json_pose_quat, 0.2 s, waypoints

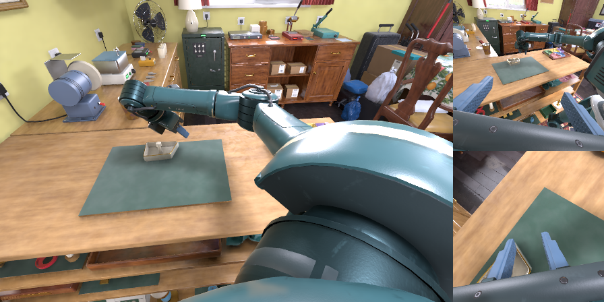R 550 -417 106, 3 -56 -83, -100 -4 0, 42. L 356 287 365, 19 -94 -28, -98 -16 -13, 110. Base. Head -52 40. Camera 81 -67 491, 47 -61 -64, -79 -61 0
{"right": {"position": [0.550, -0.417, 0.106], "rotation": [0.203, 0.690, -0.661, 0.214], "gripper": 0.042}, "left": {"position": [0.356, 0.287, 0.365], "rotation": [0.346, 0.586, -0.546, 0.489], "gripper": 0.110}, "base": [0.000, 0.000, 0.000], "head": [-0.915, 0.697]}

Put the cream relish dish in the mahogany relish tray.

{"right": {"position": [0.606, -0.347, 0.106], "rotation": [0.203, 0.689, -0.662, 0.216]}, "left": {"position": [0.356, 0.287, 0.364]}, "base": [0.000, 0.000, 0.001], "head": [-0.912, 0.696]}
